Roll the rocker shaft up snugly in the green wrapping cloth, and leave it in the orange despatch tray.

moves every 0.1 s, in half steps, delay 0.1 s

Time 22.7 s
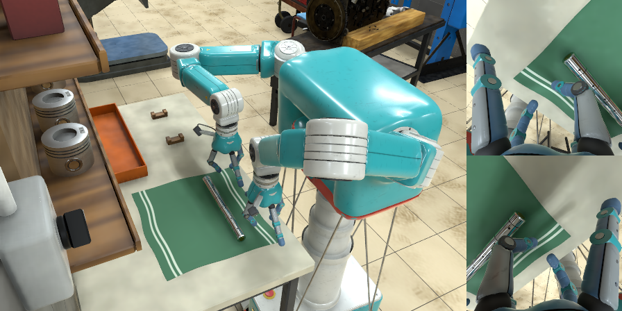C537 R497694488500600500591500541024t500478621i595500610m500516620r407500611e466642553 L520693437500600500408500460035t500524623i594500611m500476623r408500612e540598381

R502504501t500498502i502500498r498500498 L502506501
R500504500i502500498m500510504r498500498 L502504501
R500504500i503500497r497500497 L502504501
R502506501 L502506501
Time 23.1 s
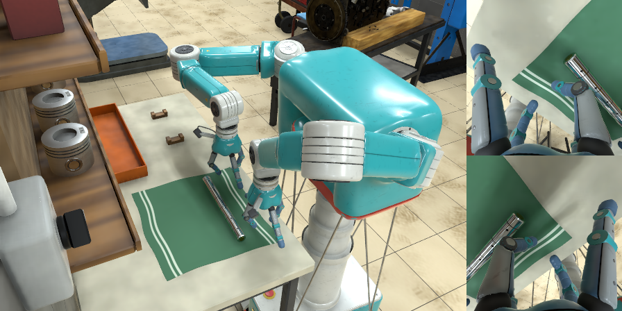C537 R497695488500600500591500541033t500476623i593500611m500523623r408500612e466642553 L520695437500600500408500460035t500524623i594500611m500476623r408500612e539599381

R502506501r494500495 L500506500
R502506501 L500504500
R502504501r497500497 L503504500
R502504501r498500498 L503506500
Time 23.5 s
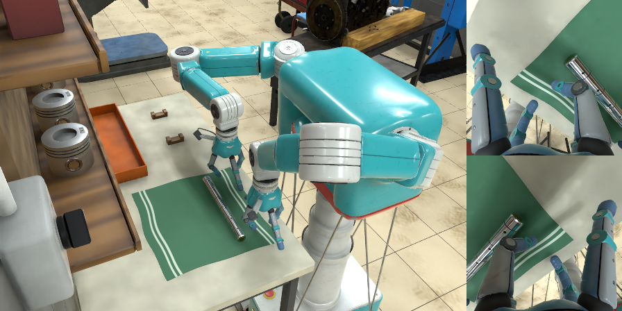C537 R497697489500600500591500541035t500476623i593500611m500524623r404500609e466643554 L520696437500600500408500460035t500524623i594500611m500476623r408500612e538600381

R503504500
hold
L502498501
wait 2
R500500500 L498502499
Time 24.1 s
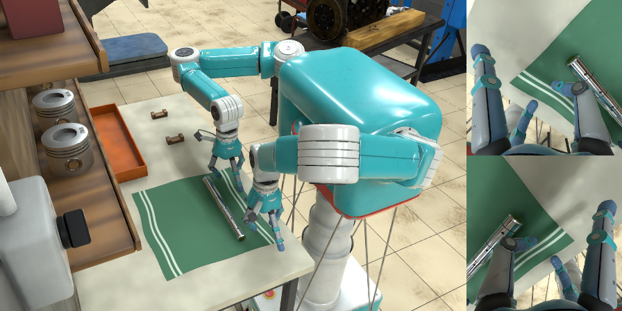C537 R497698488500600500591500541035t500476623i593500611m500524623r405500610e466644553 L520697437500600500408500460035t500524623i594500611m500476623r408500612e538600382

R498508499 L495508496
R498512499 L496510499
R500508500 L498506499
R502504501 L502504501
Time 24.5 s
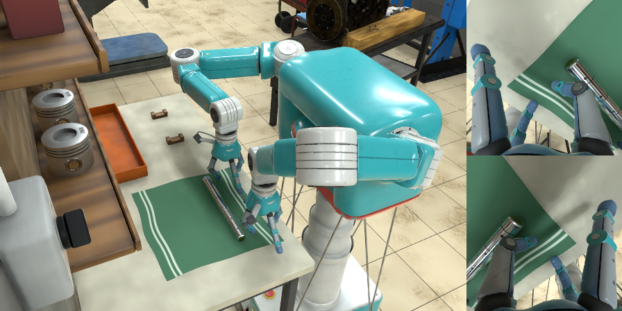C537 R497700488500600500591500541035t500476623i593500611m500524623r405500610e466646553 L519699436500600500408500460035t500524623i594500611m500476623r408500612e537602381

R503502500 L502504501
R502502501
R502500501
hold
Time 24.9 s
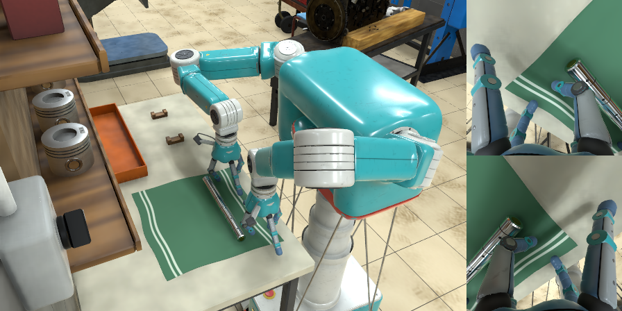C537 R497701488500600500591500541034t500476623i593500611m500524623r405500610e466646553 L519700436500600500408500460035t500524623i594500611m500476623r408500612e536603382

hold
Rm500501501 L502500501
R502502501 L503502500
L503502500
Rt500500501 L500504500
Rm500502501 Lm500499500
hold
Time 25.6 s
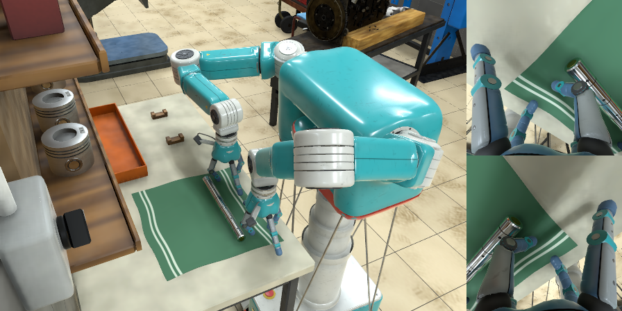C537 R497701488500600500591500541034t500476623i593500611m500524623r405500610e466646553 L519701436500600500408500460034t500524623i594500611m500476623r408500612e536603382

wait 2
Rt500506500m500496501r499500499 Lt500496500m500504500
R498504499500500500500m500495500 L498502499
R496504499t500506500m500495500 L497502497t500496500
R496502499t500506500m500495500r498500498 L497502497t500496500m500504500
R497502500t500506499m500495500 L497502497t500496501
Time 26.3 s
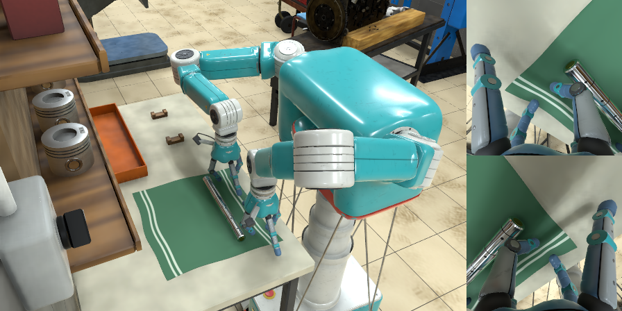C537 R496701488500600500591500541025t500481623i593500611m500520623r406500610e466646553 L518701436500600500408500460028t500520623i594500611m500479622r408500612e536603382

R497504500t500506499m500495500 L497502497t500496501m500503501
R496502499t500506500m500495500 L497504497t500496501m500503501
R496502499m500496500 L497504497t500495500m500504500
R496504499t500505500m500496500 L497504497t500495500m500504500
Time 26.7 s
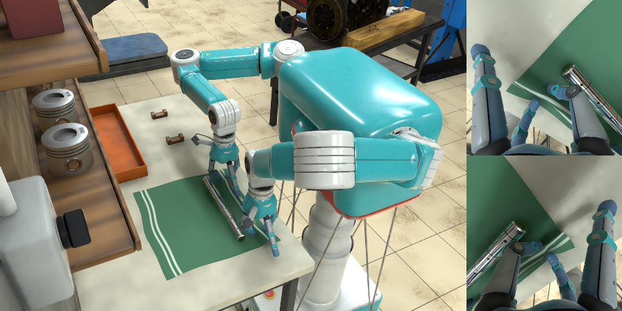C537 R495701487500600500591500541012t500488623i593500611m500513623r406500611e466646553 L517701435500600500408500460018t500514623i594500611m500483623r408500612e536603381

R497504500t500505500m500496500 L500502497t500495500m500504500
R497504500t500505500m500495500 L500502497t500496500m500504500
R496502499t500499500m500495500 L497502497t500495500m500504500
R497502500m500495500 L497504497t500495500m500504500
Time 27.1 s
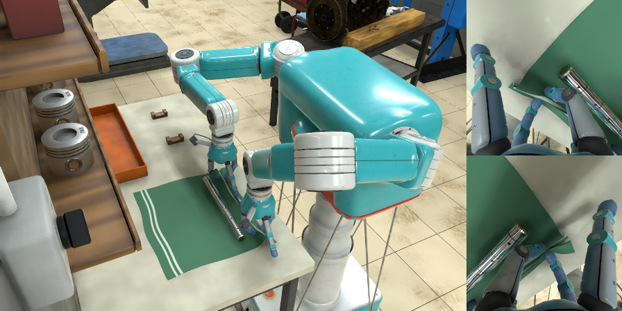C537 R494701487500600499591500541002t500494623i593500611m500509623r406500611e466646553 L516701435500600500408500460007t500509623i594500611m500488623r408500612e537604381

R496504499t500497500m500495500 L497504497t500496500m500504500
Rm500495500 L500502497t500499500m500504500
R497502500t500501500m500497501 Lt500501500m500504500
Rt500507497i502500498m500493495r499500499 L501504498m500505500
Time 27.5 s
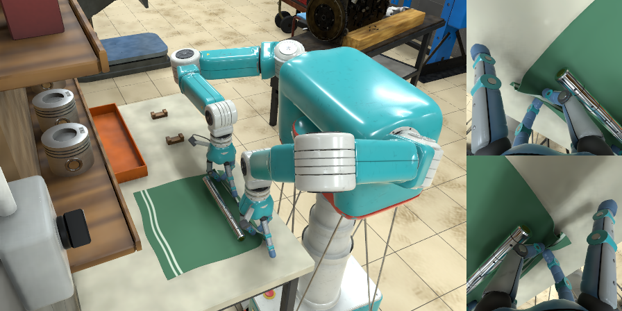C537 R493701486500600500591500541000t500491623i593500611m500505623r406500611e466646553 L515701435500600500408500460001t500506623i594500611m500491623r408500612e537604381

Rt500513494i499500501m500485490r501500501 Lt500496498i502500498m500504498
Rt500516491i496500503m500481486r504500503 Lt500490495i500500499m500511493r498500498
Ri495500504r506500504 Lt500485491i497500502m500517488r501500501
Ri495500504r506500504 Lt500485491i496500503m500519487r503500503
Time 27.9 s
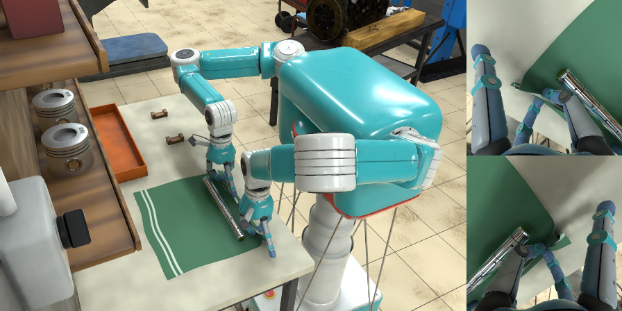C537 R493701486500600500591500541000t500492623i591500613m500505623r409500613e466646553 L515701435500600500408500460000t500505623i592500612m500492623r408500613e537604380

Ri495500504r506500504 Li496500503m500519488r504500503
Rr506500504 Li498500502r504500503
Rr506500503 Li499500501r504500503
R496494499498500506500r506500503 L497494497498500506500
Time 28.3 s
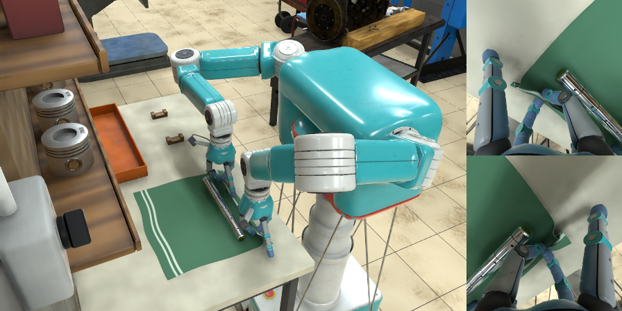C537 R493701486500600500591500541000t500492623i586500617m500505623r416500618e466646553 L515701435500600500408500460000t500505623i586500617m500492622r412500616e537604380

R488482496495502516500r506500503 L491480495492500517500i499500500
R487474494490502525500r505500503 L489472494488502524500
R490474497486500530500r504500502 L491474495487502528500i499500500
R491478498486500530500 L493480497486500530500i496500502
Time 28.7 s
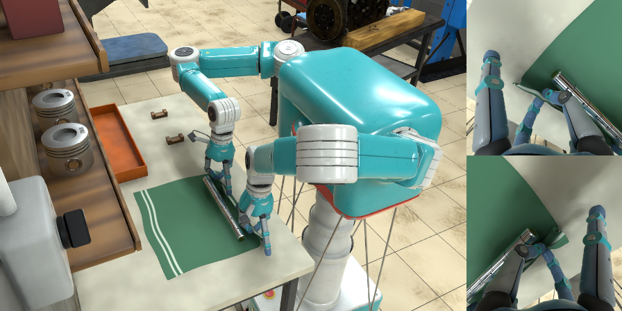C537 R490697485486599494590515540000t500492623i585500617m500505623r423500621e466642553 L513697433487599494409486461000t500505623i584500618m500492623r415500617e538598383

R493482497486500530500 L493484497486500530500i494500503
R491486495488500531500 L491486495485500531500i494500503e491484526
R489488494488500531500 L489488494485500531500i495500503e487490528
R485490493485500531500 L485490493488500531500i496500502e486500527
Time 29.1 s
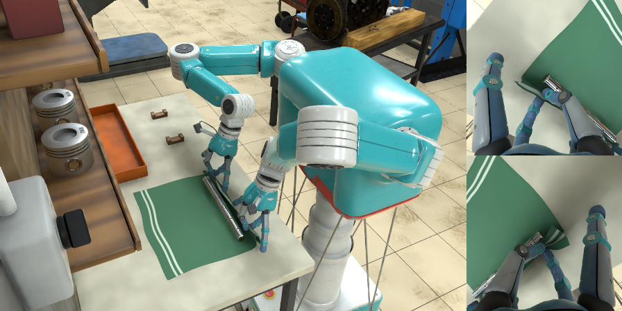C537 R488694484467593486585536538000t500493623i585500617m500505623r424500622e465641552 L510694432467593485414464464000t500505623i579500620m500492622r415500618e537595387

R482492493486500530500 L482492493488500531500
R483496492487500528500 L481496492487500528500
R483500492490500525500 L482502491488500524500
R487502494493500515500 L489502494492500517500
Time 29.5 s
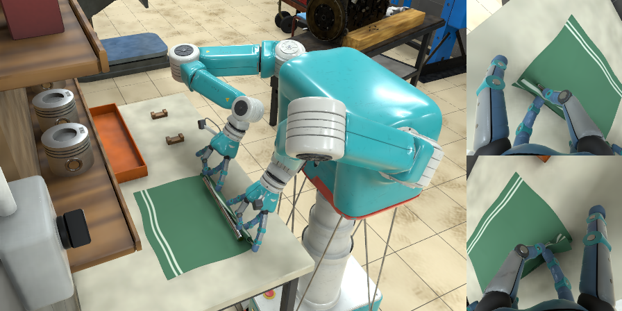C537 R483693482445580476573560532000t500493623i585500617m500505623r424500622e465642549 L505693430445580476426440469000t500505623i575500622m500493622r415500618e532598394

R496500499498500506500 L496498499
R502498501 L500498500
hold
hold
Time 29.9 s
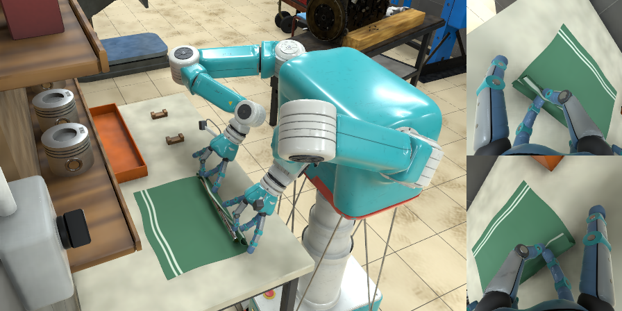C537 R482693482441577475570564531000t500493623i585500617m500505623r424500622e466642549 L504693430441577474429436471000t500505623i575500622m500493622r415500618e531599394

hold
hold
R494498498497500503500m500481487 L494498498500500503500t500486491m500518488
R488500496498500506500t500508495i503500498m500488492r494500497 L488500496499500504500t500492494i506500497m500512492r497500498
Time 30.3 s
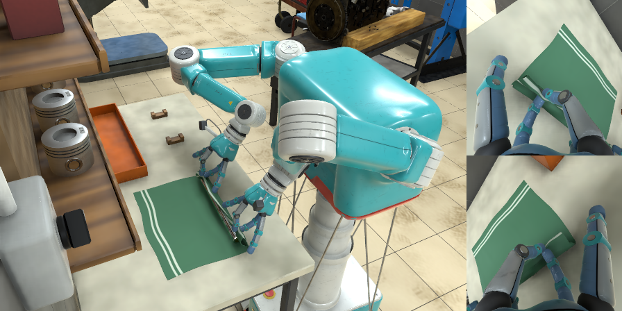C537 R481693481441576474570564531000t500493623i585500617m500505623r424500622e466642549 L504693430441577474429436471000t500505623i575500622m500493622r415500618e531599394

R485502493498500506500t500499498i508500494m500501497r486500492 L487500494498500506500t500503498i514500492m500500498r493500495e495504506
R485500493498500506500t500493500i507500495m500510500r485500491 L485500493497500507500t500509500i516500490m500493501e495502506
R481498492495500509500t500492500m500511500r489500493 L479498491495500509500t500510501i514500491m500491502e495506503
R473498489496500512500t500493501i504500497m500510502r491500493 L474498487496500512500i510500493r496500497e495510503
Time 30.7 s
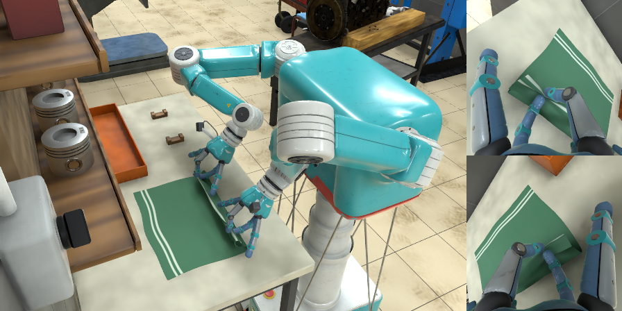C537 R478693480437573473567568529006t500489622i591500613m500508621r412500615e466642549 L500693428437573473433432472007t500511622i589500615m500491621r410500614e531599395

R464500484497500510500t500497500i504500497m500508502r494500495 L466498485496500512500t500503500m500492502r496500497
R457502480497500507500m500509503 L457502480497500507500m500492503
R452504479496500505500i503500497m500510503r498500498 L451504478497500503500t500499500i501500499m500490503r497500497
R450506480m500510504 L450506475499500502500i502500498m500489504e502510488
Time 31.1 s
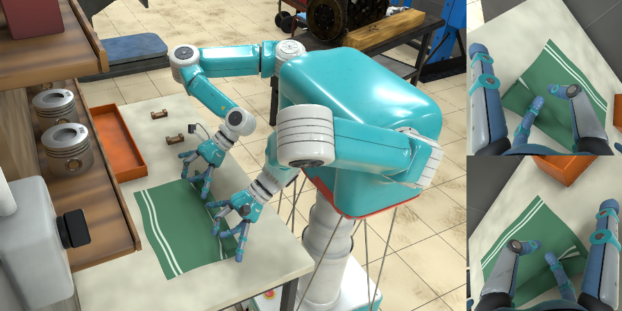C537 R468693475432567471562574527014t500484623i595500610m500512621r405500609e465642550 L490693424432568471438426474012t500516623i595500610m500490621r406500610e531601393

R448506478m500510504 L450508475m500488504r498500498e501508493
R448504478 L452506477m500487504
R459484484m500507502 L460488486
R470462496502500501500 L473470499m500490503
